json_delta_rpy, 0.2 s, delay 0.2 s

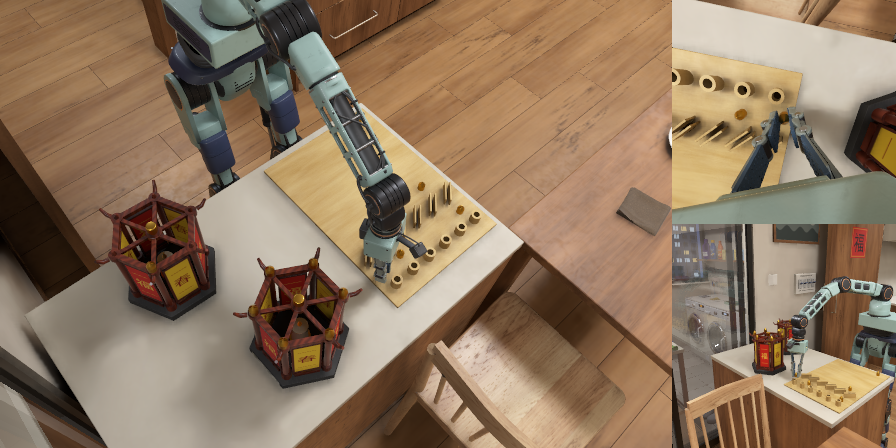R 712 -101 53, 9 4 -99, 43 -90 1, 16. Base. Camera 1043 -599 1190, -37 37 -85, 66 75 4

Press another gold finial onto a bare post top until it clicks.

{"arm": {"position": {"x": -28.4, "y": -22.3, "z": 26.6}, "rotation": {"roll": 0.0, "pitch": -0.2, "yaw": 1.3}, "grip": 0.06}}
